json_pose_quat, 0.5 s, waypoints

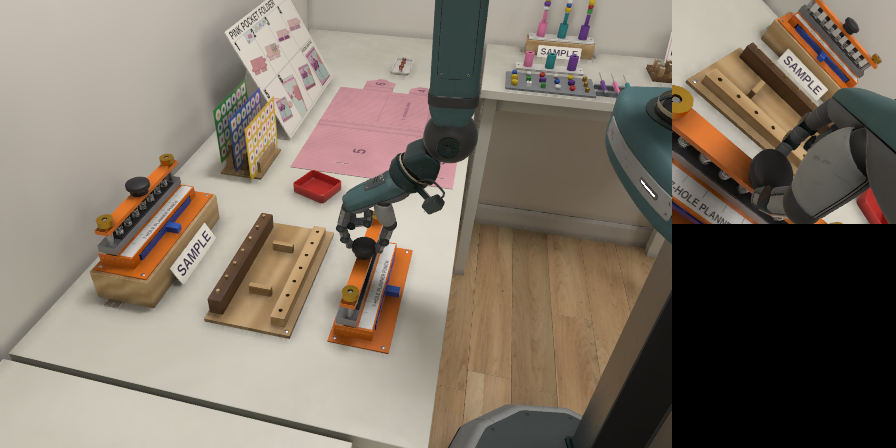R 476 -54 908, 1 0 -100, 99 -17 1, 20, tips 16 23 124, 17 71 125, 7 45 63. Base. Camera 469 656 1486, 6 -79 -60, -100 -8 0
{"arm": {"position": [0.476, -0.054, 0.908], "rotation": [0.002, 0.763, 0.646, 0.002], "gripper": 0.020, "thumb": [0.016, 0.023, 0.124], "index": [0.017, 0.071, 0.125], "middle": [0.007, 0.045, 0.063]}, "base": [0.000, 0.000, 0.000]}

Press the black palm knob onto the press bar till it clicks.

{"arm": {"position": [0.477, -0.055, 0.906], "rotation": [0.001, 0.764, 0.646, -0.001], "gripper": 0.006, "thumb": [0.019, 0.060, 0.110], "index": [0.021, 0.035, 0.110]}}
